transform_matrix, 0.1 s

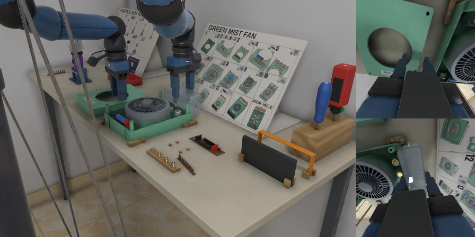R 554 -114 80, 0 0 -100, 86 -51 0, 49. L 504 100 58, 0 0 -100, -58 -81 0, 44. Base. Camera -393 -468 451, 84 33 -42, 36 -93 0
right matrix: 0.515 0.857 0.001 0.554 0.857 -0.515 -0.004 -0.114 -0.003 0.003 -1.000 0.080; gripper: 0.049
left matrix: 0.813 -0.582 -0.003 0.504 -0.582 -0.813 0.001 0.100 -0.003 0.001 -1.000 0.058; gripper: 0.044
base: 0.000 0.000 0.000

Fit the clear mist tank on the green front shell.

right matrix: 0.514 0.858 0.001 0.552 0.858 -0.514 -0.004 -0.114 -0.003 0.003 -1.000 0.077; gripper: 0.038
left matrix: 0.813 -0.582 -0.002 0.504 -0.582 -0.813 0.001 0.100 -0.003 0.000 -1.000 0.058
